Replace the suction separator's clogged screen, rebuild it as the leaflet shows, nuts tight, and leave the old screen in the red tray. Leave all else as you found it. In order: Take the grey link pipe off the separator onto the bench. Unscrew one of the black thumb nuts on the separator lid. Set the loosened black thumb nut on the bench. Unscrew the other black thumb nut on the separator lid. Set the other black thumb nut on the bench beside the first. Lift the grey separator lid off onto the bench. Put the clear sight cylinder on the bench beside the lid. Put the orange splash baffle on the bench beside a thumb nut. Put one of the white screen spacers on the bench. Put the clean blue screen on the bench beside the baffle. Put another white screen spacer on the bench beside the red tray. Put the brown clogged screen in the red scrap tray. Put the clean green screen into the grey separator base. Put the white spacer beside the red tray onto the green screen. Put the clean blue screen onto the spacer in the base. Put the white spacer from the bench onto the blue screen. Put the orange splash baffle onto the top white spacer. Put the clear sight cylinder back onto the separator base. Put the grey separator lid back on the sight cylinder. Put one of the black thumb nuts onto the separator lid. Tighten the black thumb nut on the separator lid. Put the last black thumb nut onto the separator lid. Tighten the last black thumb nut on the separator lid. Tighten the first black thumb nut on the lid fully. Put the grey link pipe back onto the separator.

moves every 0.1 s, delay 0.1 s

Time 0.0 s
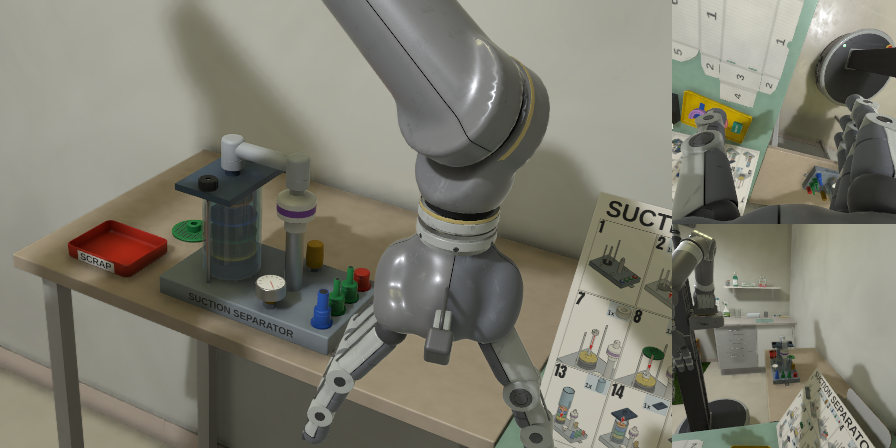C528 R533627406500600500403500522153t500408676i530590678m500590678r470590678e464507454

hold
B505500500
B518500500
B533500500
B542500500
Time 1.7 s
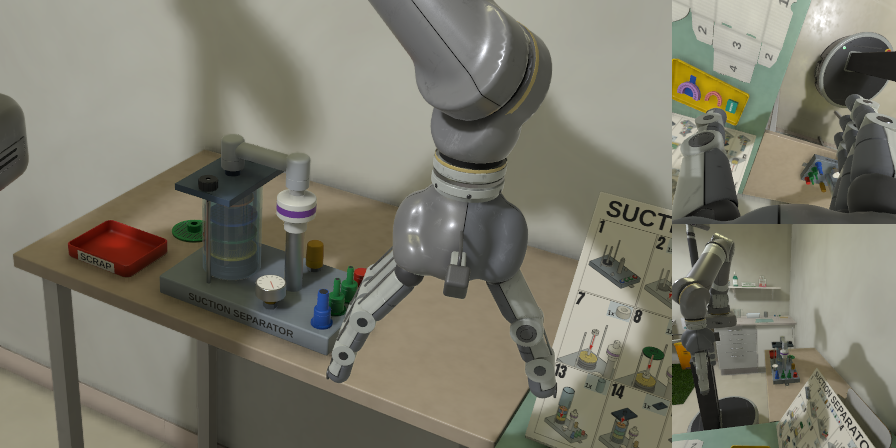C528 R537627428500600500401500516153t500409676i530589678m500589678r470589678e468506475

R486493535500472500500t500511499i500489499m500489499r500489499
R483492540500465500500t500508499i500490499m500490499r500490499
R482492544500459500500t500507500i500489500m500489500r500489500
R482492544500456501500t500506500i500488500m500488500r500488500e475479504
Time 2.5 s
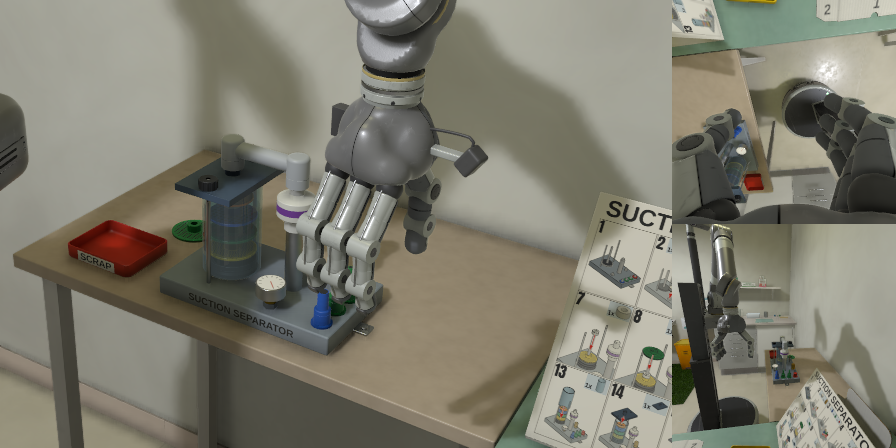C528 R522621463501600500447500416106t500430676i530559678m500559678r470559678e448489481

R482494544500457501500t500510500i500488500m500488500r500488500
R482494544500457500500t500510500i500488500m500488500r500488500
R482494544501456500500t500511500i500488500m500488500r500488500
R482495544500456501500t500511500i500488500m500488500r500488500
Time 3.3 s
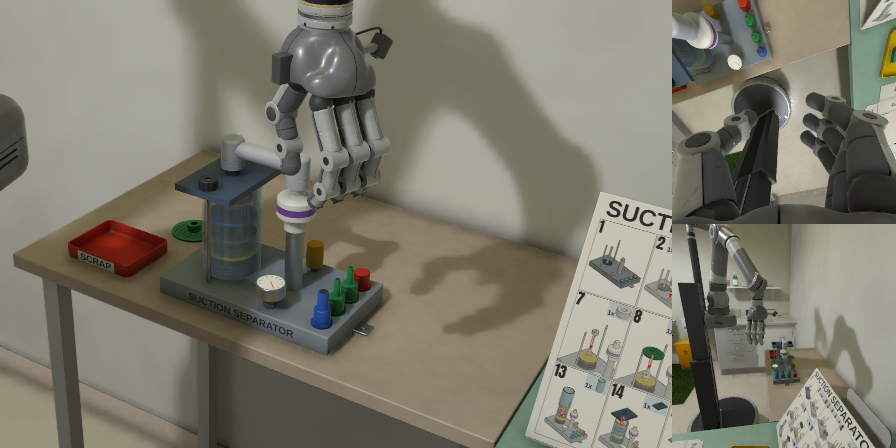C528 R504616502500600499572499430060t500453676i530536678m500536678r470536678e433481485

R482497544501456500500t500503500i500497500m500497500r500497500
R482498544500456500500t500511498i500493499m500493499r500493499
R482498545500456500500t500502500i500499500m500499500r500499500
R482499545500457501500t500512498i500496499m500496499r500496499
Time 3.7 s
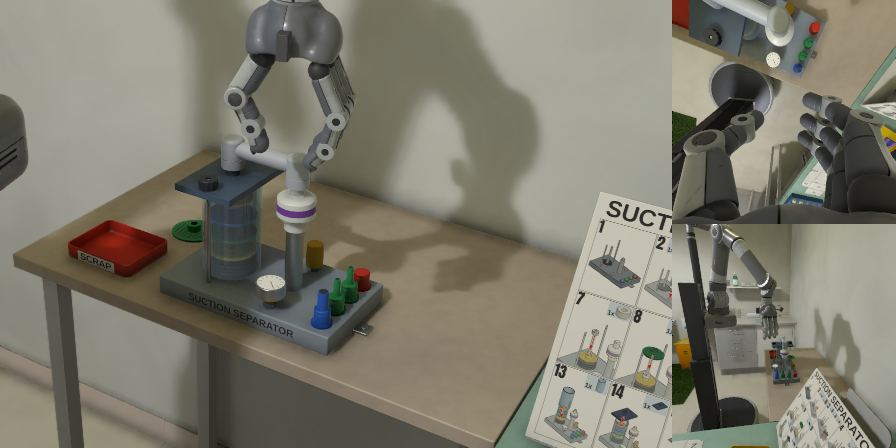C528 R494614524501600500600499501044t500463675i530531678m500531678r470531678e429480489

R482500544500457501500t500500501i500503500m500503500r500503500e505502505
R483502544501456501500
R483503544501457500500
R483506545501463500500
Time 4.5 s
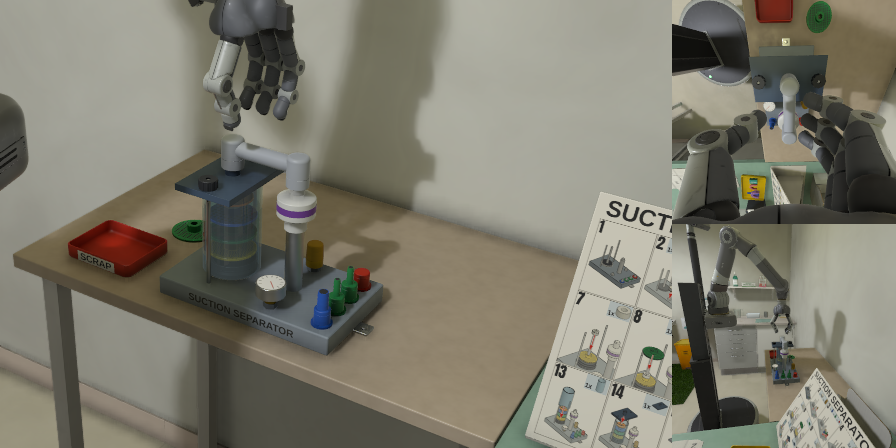C528 R479620559500600500551500586046t500464676i530533678m500533678r470533678e436484498

R495515509503498499500
R498509503503500498500
R500504500
R500501499
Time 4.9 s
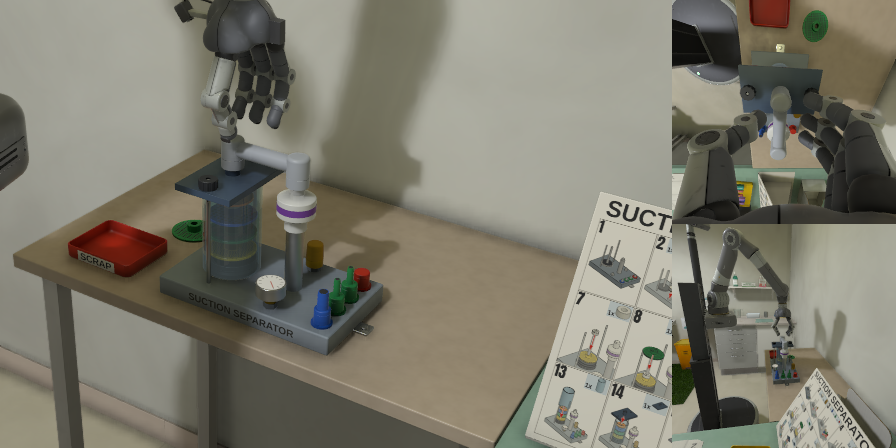C528 R478625562502600504547495588047t500464676i530533678m500533678r470534678e439486501

hold
hold
hold
R500506499
R500513498
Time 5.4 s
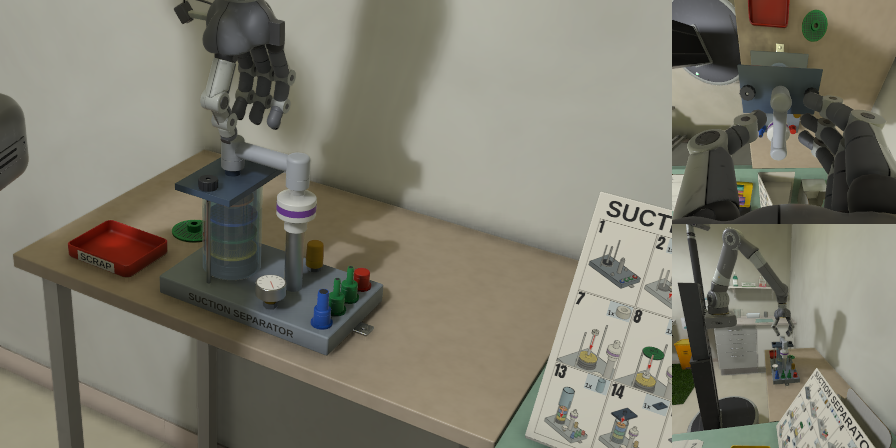C528 R478626562502600505547495588047t500464676i530533678m500533678r470534678e439486501

R500518498
R500518499
R500515499
R500511500
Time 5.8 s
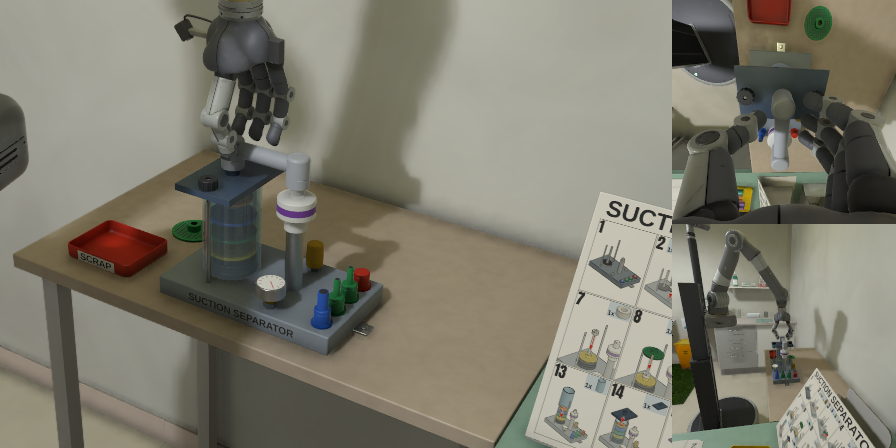C528 R478633562502600504547495588047t500464676i530533678m500533678r470534678e442489503

hold
R500501500
hold
Rt500509500i500493501m500493501r500493501
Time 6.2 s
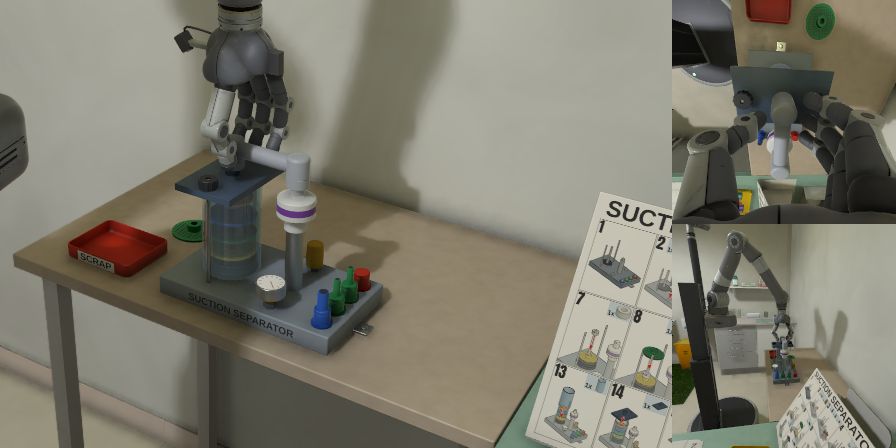C528 R478636562502600504547495588047t500464676i530533678m500533678r470534678e444490505

R500500500t500512500i500489501m500489501r500489501
Rt500512500i500488500m500488500r500488500
Rt500513500i500487500m500487500r500487500
Rt500503499i500498499m500498499r500498499
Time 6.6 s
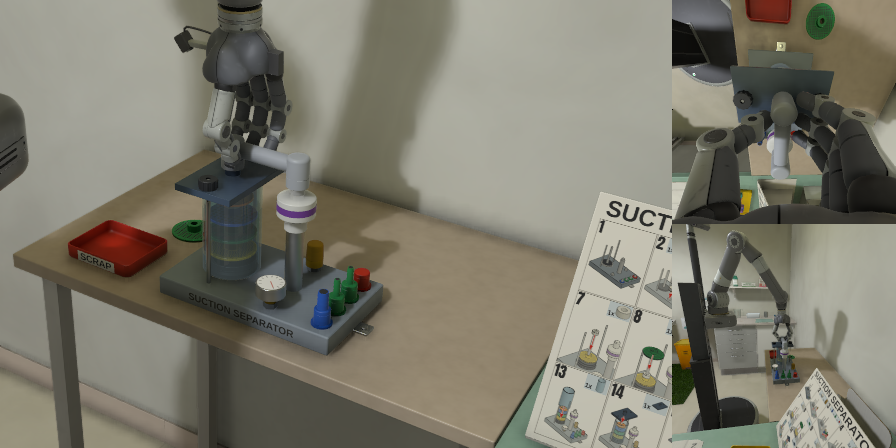C528 R478636562502600505547495588025t500475676i530523678m500523678r470523678e444490505

Rt500509496i500496498m500496498r500496498
Rt500518492i500492496m500492496r500492496
Rt500523490i500488496m500488496r500488496
hold
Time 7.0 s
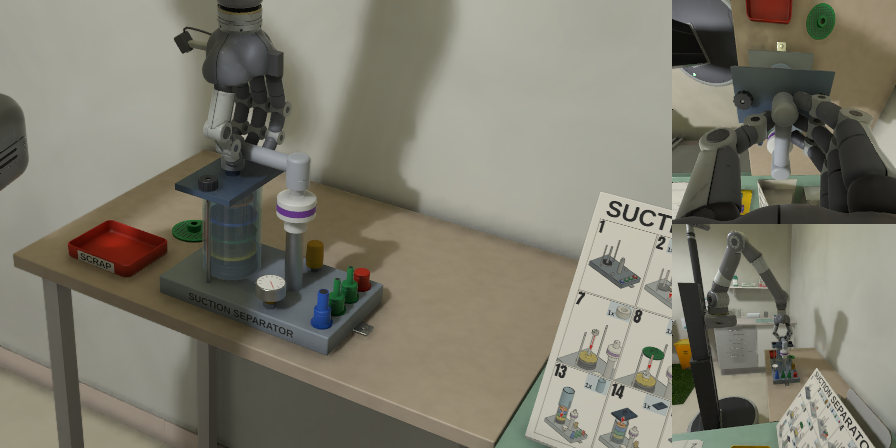C528 R478636561502600504547495588019t500478675i530520677m500520677r470520677e444490505

Rt500522490i500488496m500488496r500488496
hold
Rm500488496
Rt500522491
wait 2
R500498500
hold
R500498500
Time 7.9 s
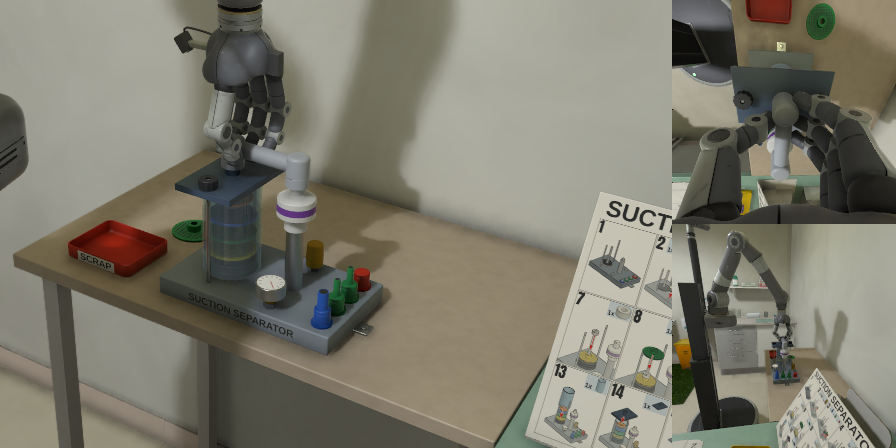C528 R478636562502600504547495588018t500479675i530519677m500520677r470519677e444490505

Rt500517493i500491497m500490497r500491497
Rt500514495i500492498m500491498r500492498
Rm500491497
R500501500500500499500
R500502500499499498500
R500502500499499497500t500516494i500492497r500492497
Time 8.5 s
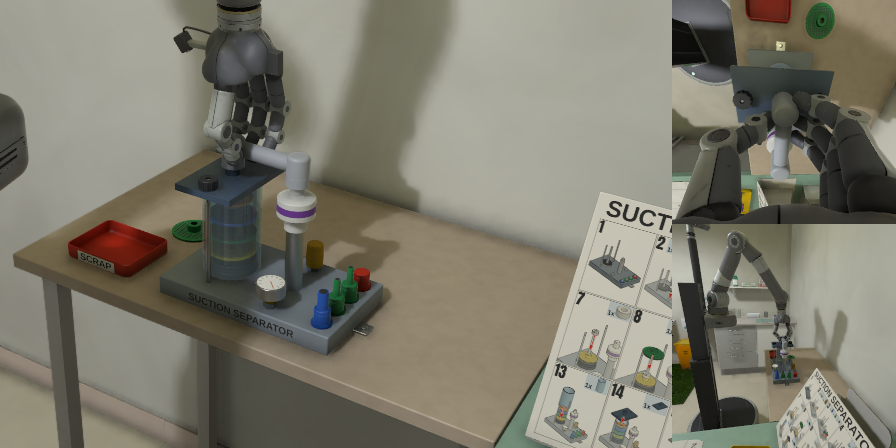C528 R478636562503600504547494588018t500478675i530519678m500520678r470519678e444490505

R500501500498500497500t500519492i500490496m500490496r500490496
R500499500498500497500t500521491i500489496m500488496r500489496
R500496500t500522490
R500493500t500520492i500490497m500489496r500490496
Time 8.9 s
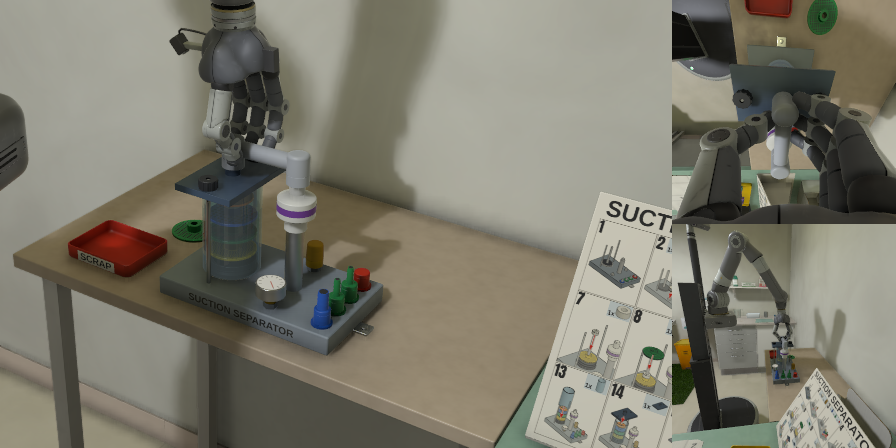C528 R478636562507600502546495589018t500478675i530519677m500519678r470519678e441489507

R501491500t500522490i500489496m500488495r500489495
R501489500e497496493
R501488500501500501500r500489496
R501488499502500502500m500488496
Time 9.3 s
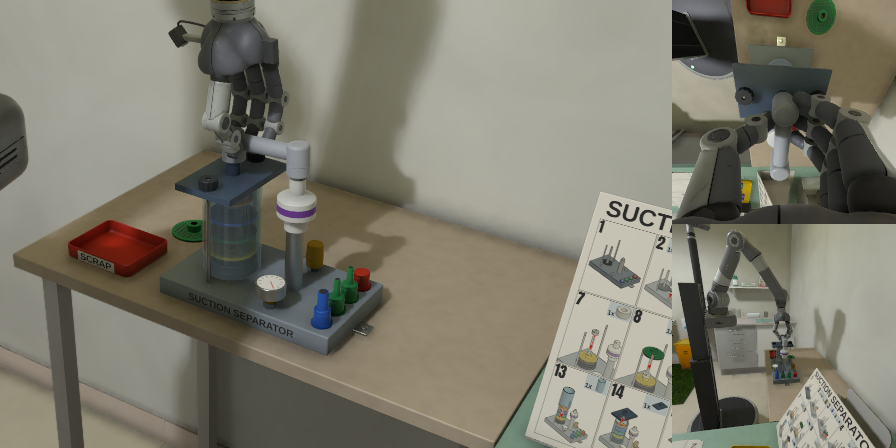C528 R478632562507600502546494589018t500479675i530519678m500520677r470519677e440488505

R500490499502500504500t500519492i500490496m500489496r500490497
R500494500t500514494i500492497m500492497r500493497
R501498500501500502500t500517494i500491497m500490497r500491497
R500499500t500519492i500490496m500489496r500490496
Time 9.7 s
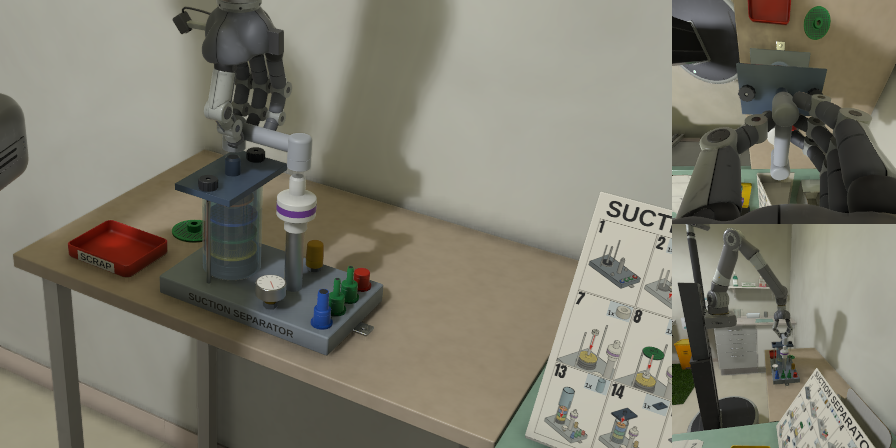C528 R478629562503600505546494589018t500479675i530519677m500520678r470519677e440487502

Rt500522491i500488496m500487496r500488496
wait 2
Rt500521491
hold
R499501500
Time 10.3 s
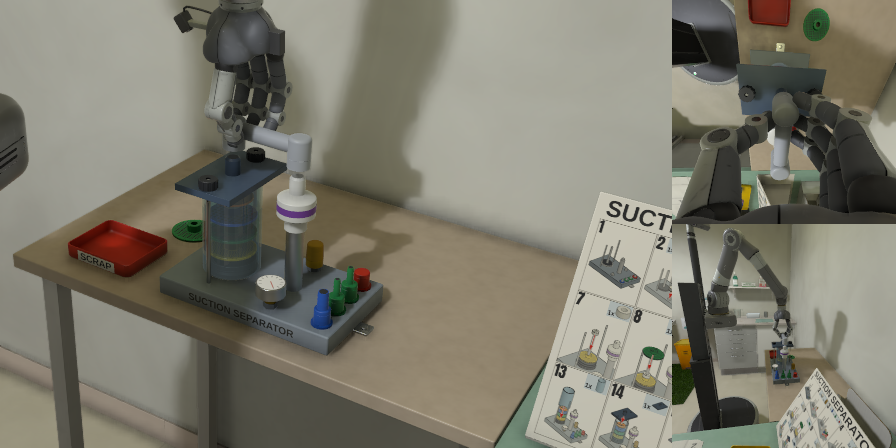C528 R478628562502600505546494589018t500479675i530519677m500520678r470519677e440487501

hold
hold
hold
R502493498
R506487496
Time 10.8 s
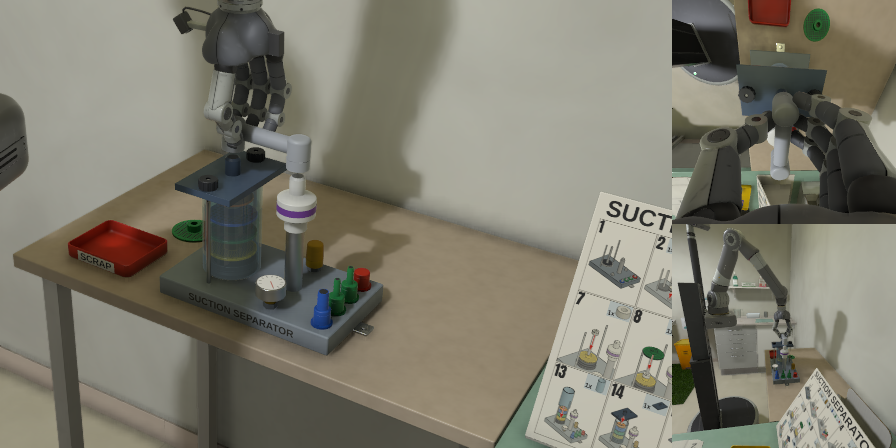C528 R478629562502600505546494589018t500479675i530519677m500520678r470519677e441487501

R518485490
R530486482
R540492477
R545499474
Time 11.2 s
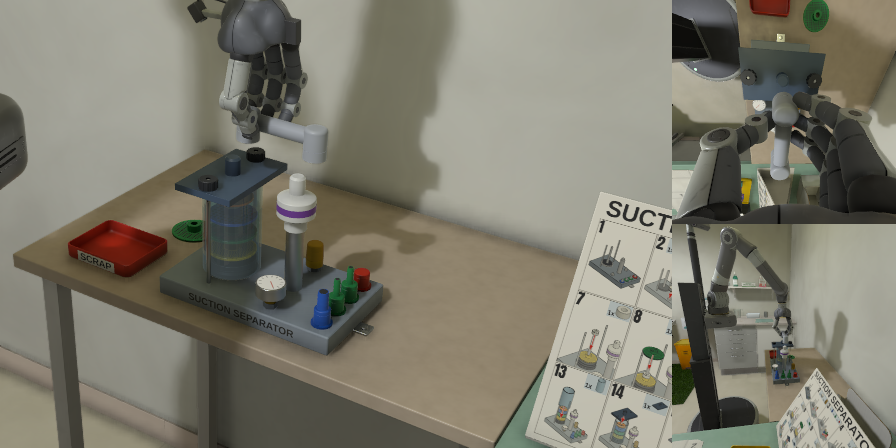C528 R485623557503600505546494589018t500479675i530519677m500520678r470519678e440486497

R546506473
R546511473
R544517474e529519489
R543522475500501499500e531522490
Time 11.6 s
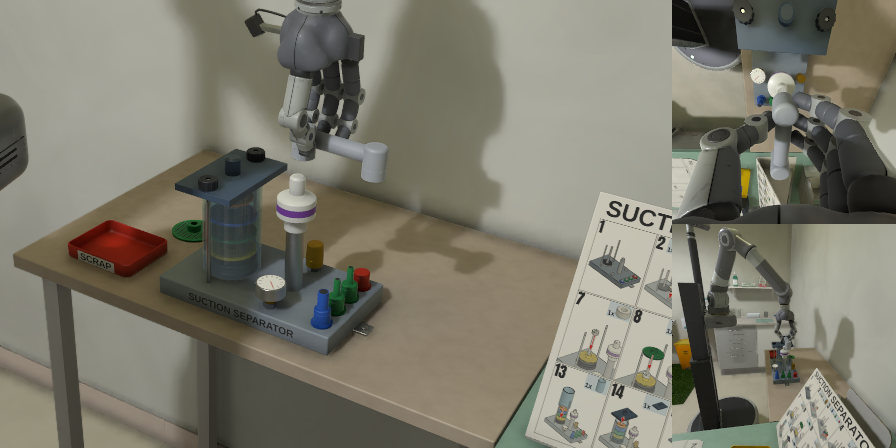C528 R506625546502600505546494589018t500479675i530519677m500520678r470519678e450491493

R541527477e530524493
R538532479e530527494
R533537480e530530495
R530540482e529531497
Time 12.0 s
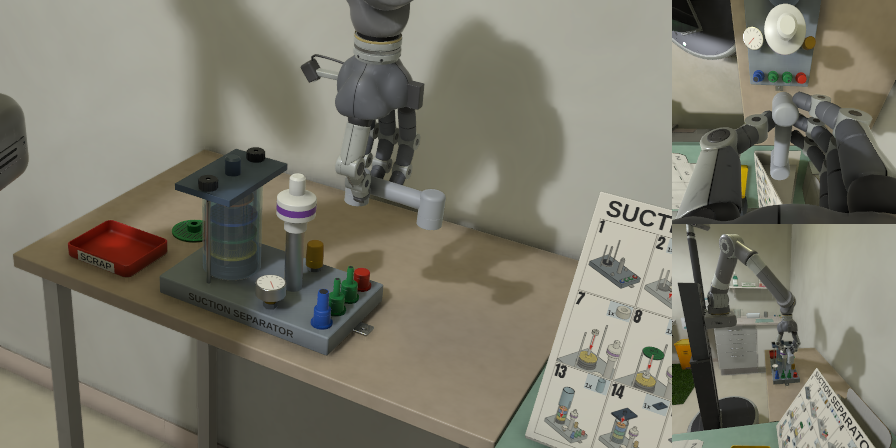C528 R525637537502600505547494588018t500479675i530519677m500520678r470519678e464502489

R526544485e527533499
R522547488e526536500
R516550491e524537502
R512550494e521537503
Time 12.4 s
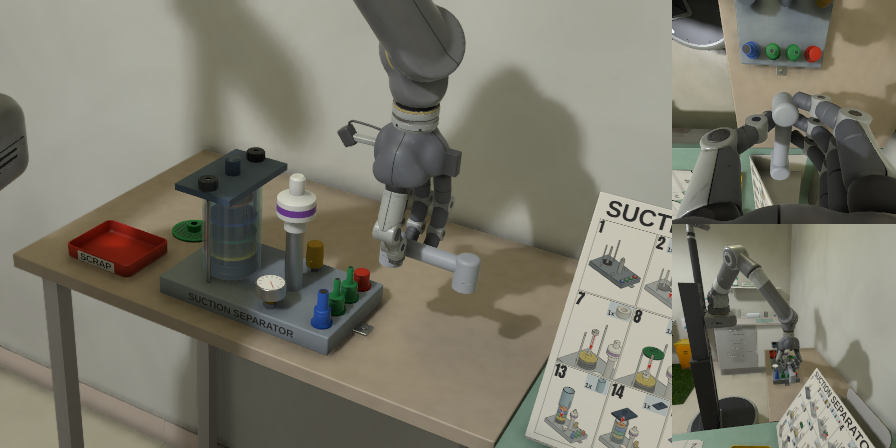C528 R537657530502600505547495588018t500479675i530519677m500520678r470519678e477518488

R507547497e517534504
R504541498e513529505
R502531500e509522505
R501522501e506516504
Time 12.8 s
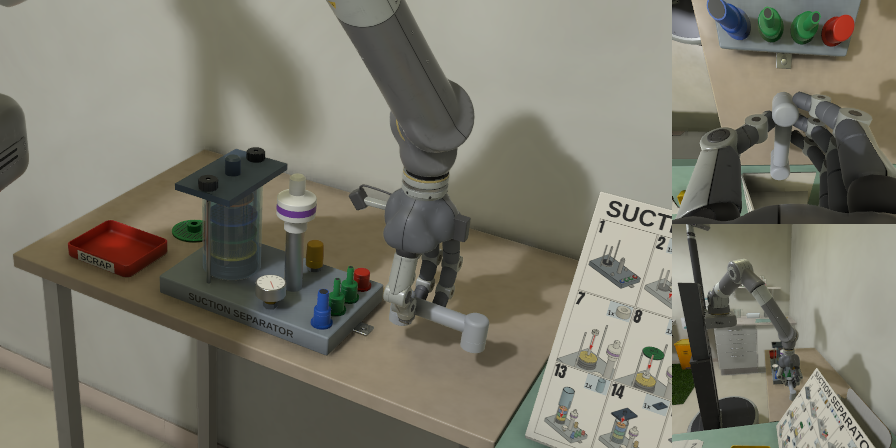C528 R541677527502600505547495588018t500479675i530519677m500520678r470519678e485533490

R499514500e504510503
R499509500t500516494i500491497m500490496r500491497e502506502
R500504500t500505498i500497499m500497499r500497499e501503501
Rt500499500i500501500m500501500r500501500e500500501
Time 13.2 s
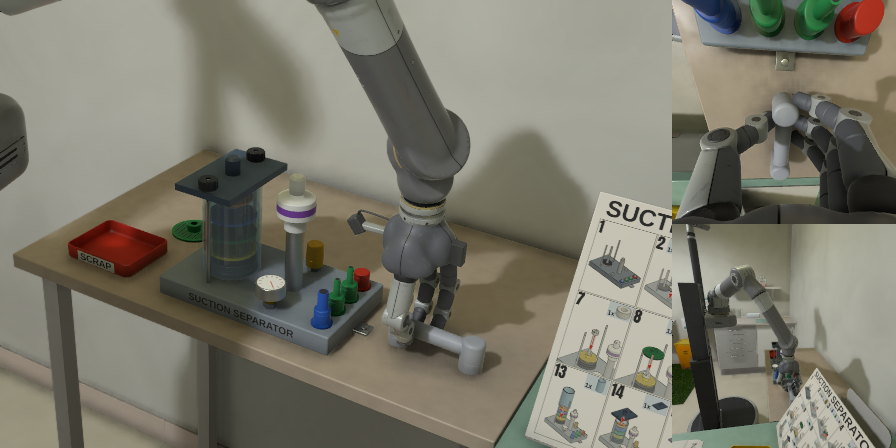C528 R541685528503600505547494588018t500479675i530519677m500520678r470519678e487539491

Rt500498500i500502500m500502500r500502500
Rt500497500i500503500m500503500r500504500
Rt500496500i500504500m500504500r500504500
Rt500487500i500514500m500513500r500512500
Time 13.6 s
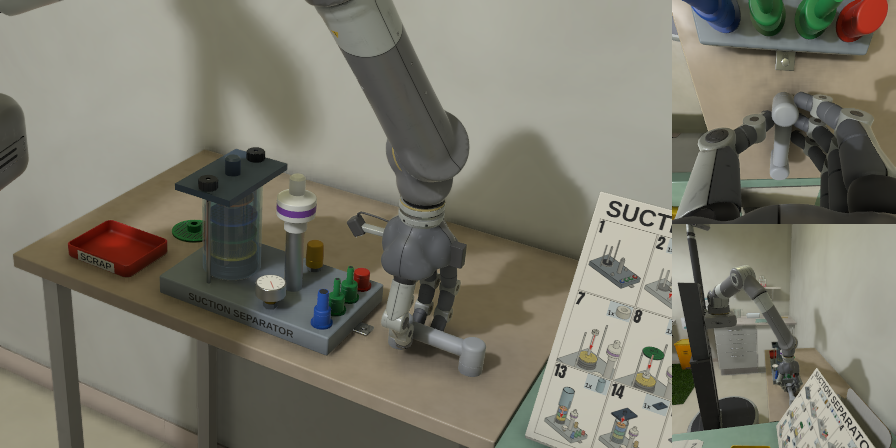C528 R541685527503600505547494588023t500476675i530522678m500522678r470521678e487539491

Rt500489500i500512500m500511500r500511500
hold
Ri500503500
hold
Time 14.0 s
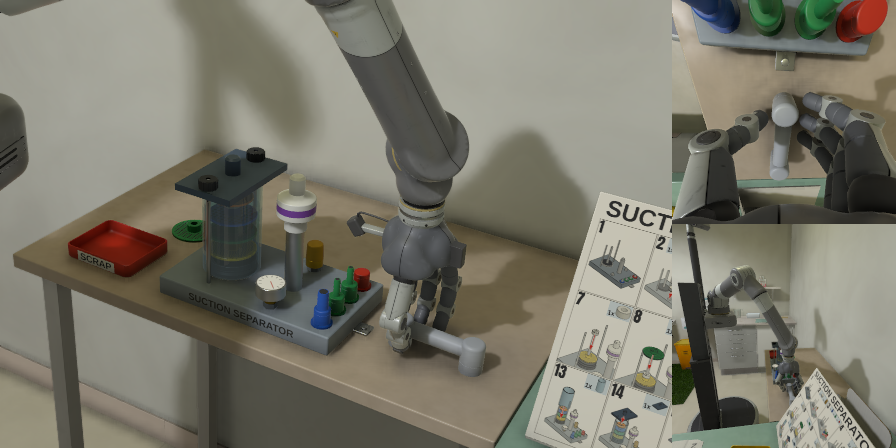C528 R541685528503600505547494588045t500465676i530534678m500533678r470532678e487539491

hold
Rm500501500r500501501
Rt500491504i500514503m500509503r500514503
Rt500473506i500542503m500527505r500542503
Rt500456504i500565494m500542503r500564494
Rt500452497i500566483m500542498r500572479
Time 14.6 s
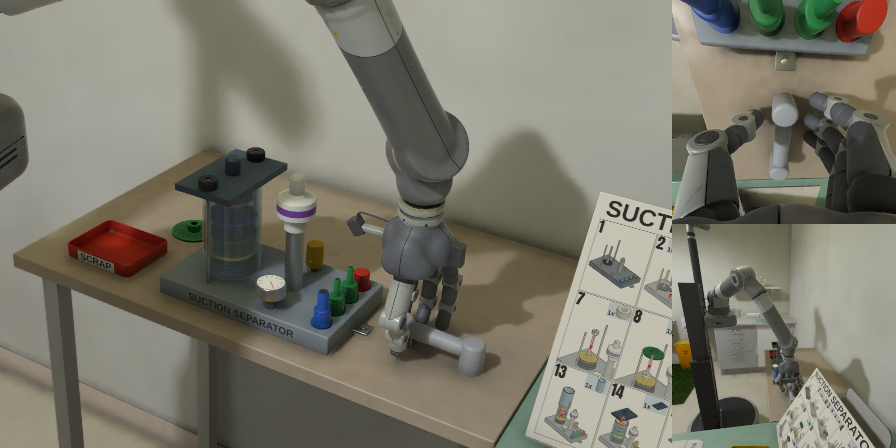C528 R541685528503600505547494588065t500456679i530550681m500544681r470549682e487539491

Rt500467495i500550477m500532495r500550477
Rt500482495
Rt500491497i500513490r500511491
Rt500495498i500506495
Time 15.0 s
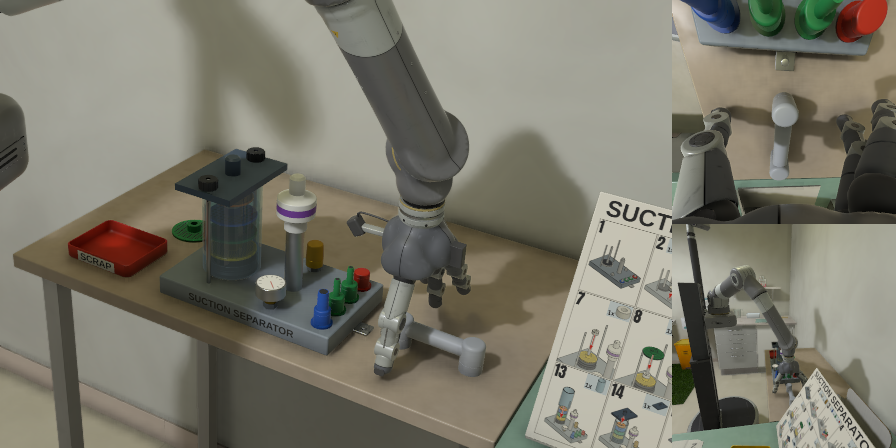C528 R541685528503600505547494588153t500412678i530619662m500588679r470619661e487539491

R500499500
R500494500
R500489500
R500481500
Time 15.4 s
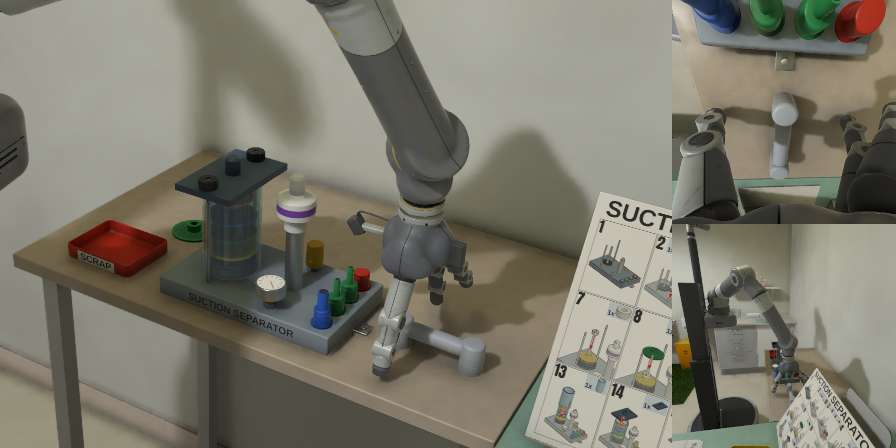C528 R541684528503600505547494588153t500408676i530624657m500590678r470625657e487538491

R499475500t500504500m500496500
R498470501499499500500t500512500m500488500
R497467502499497501500t500512500
R495466505499496501500t500510499m500490499
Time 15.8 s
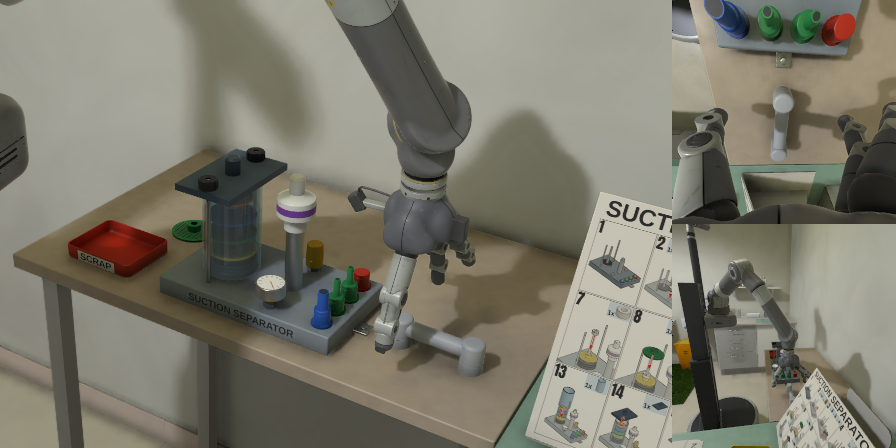C528 R541674528503600505546494588150t500412676i530624657m500585679r470625657e483530490

R493467506500496501500t500508499m500490499
R490469509500496501500t500507500m500489500e488479496
R488470510499496501500t500507500m500488500
R486472513499496501500t500507500m500488500
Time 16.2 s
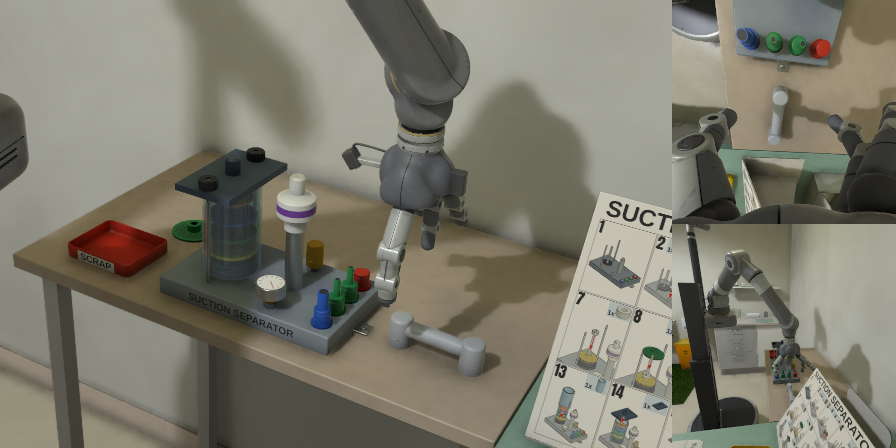C528 R537658531502600505540495592121t500425676i530624657m500569678r470625657e476518489

R484474515499496500500t500507500m500488500
R481476516499495500500t500508500m500488500
R481477517500495501500t500508500m500488500
R480479519500496501500t500509500m500488500
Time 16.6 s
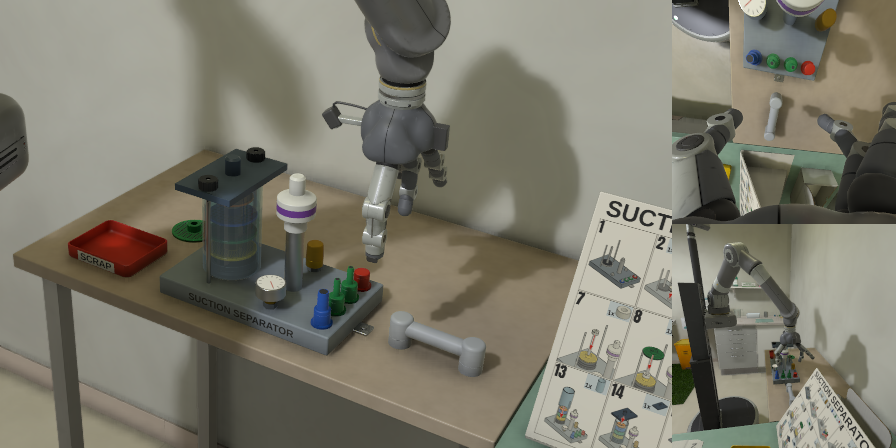C528 R530647536502600503534496594102t500431676i530624657m500556678r470625657e471511491

R479481519499496501500t500509500m500488500
R477483520499496501500t500510500m500488500
R477485521500496500500t500510500m500488500
R476486520499496500500t500510500m500488500
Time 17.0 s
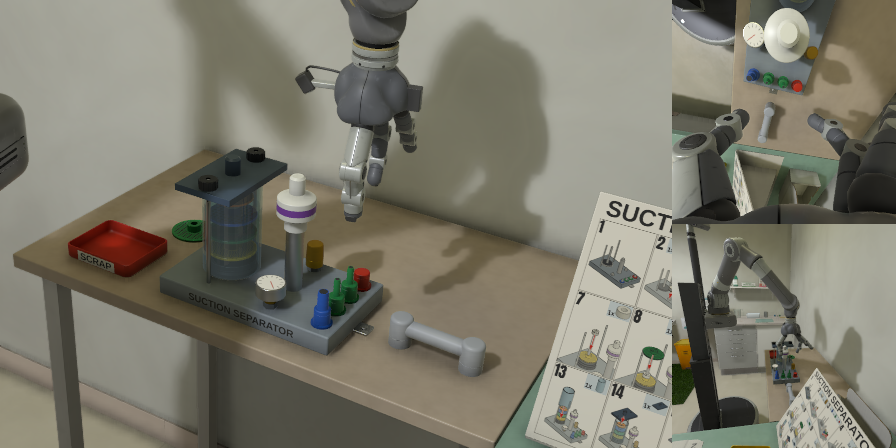C528 R521639545501600503528497596078t500441676i530624657m500542678r470625657e465504494

R476487520499496501500t500510500m500489500
R476489522500496501500t500511500m500495500
R475491522500496501500t500512500m500496500e491493506
R475493522499496501500t500512500e492495507
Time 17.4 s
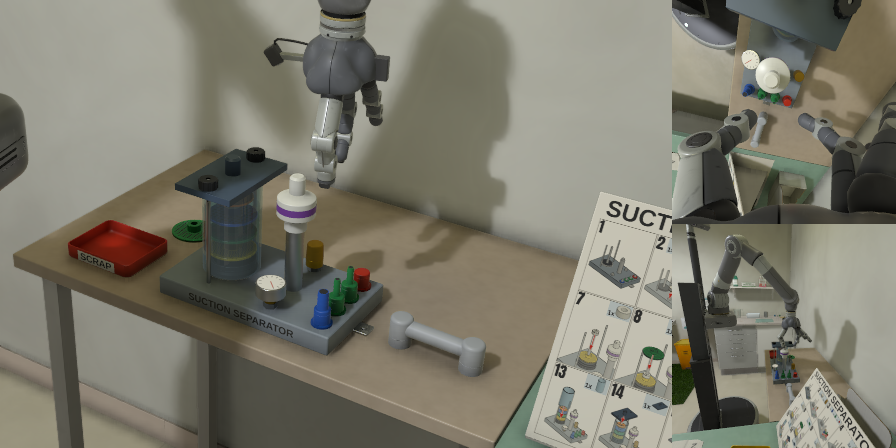C528 R510633553501600502522497598054t500452676i530624657m500529678r470625657e458499497

R475493522499496500500t500513499
R474495523499496500500t500503499m500496499
R474496523500495500500t500509497i500496504m500485495r500496504
R475498523500495501500t500502500i500501500m500499500r500499500
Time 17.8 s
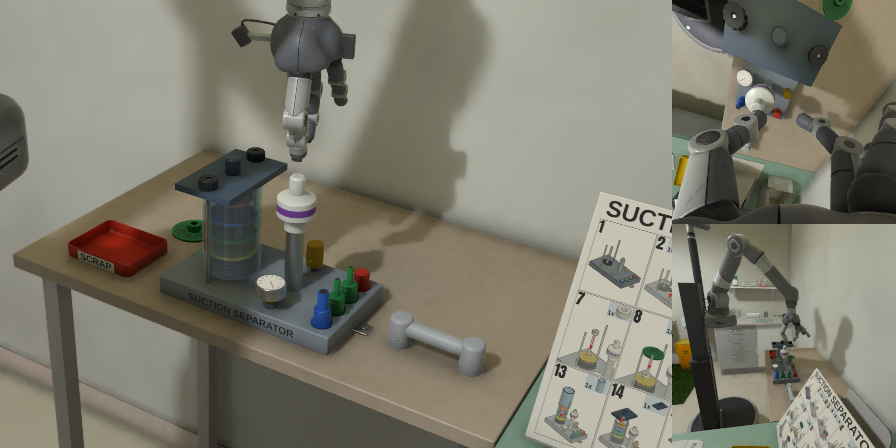C528 R498630563501600501516499599039t500465676i530624657m500527678r470625657e454496502

R475501522500496501500t500509498i500497503m500490497r500497503
R476505521499496500500t500501501i500501498m500508502r500502498
R478507519499496500500t500502501m500507502
R484511514500497500500i500503497
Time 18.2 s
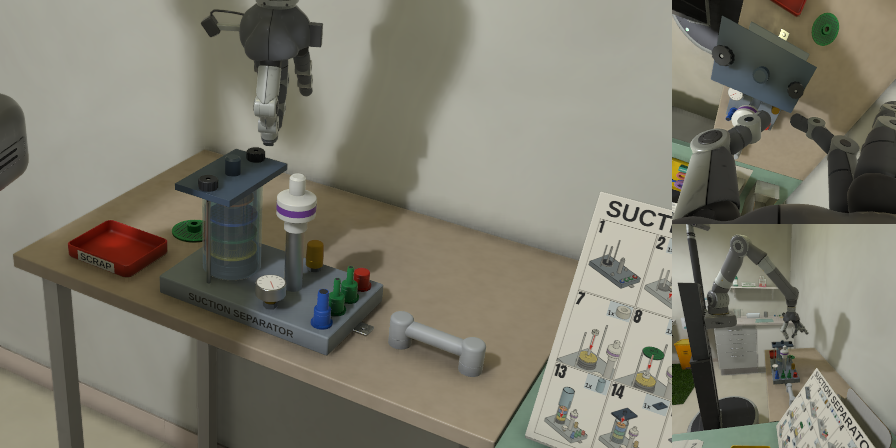C528 R486631572500600500509500600025t500470675i530622659m500519676r470623658e451496507

R491514509500498500500i500503497r500503497
R496518504i500503497
R498520501i500503497
R500517500i500503497
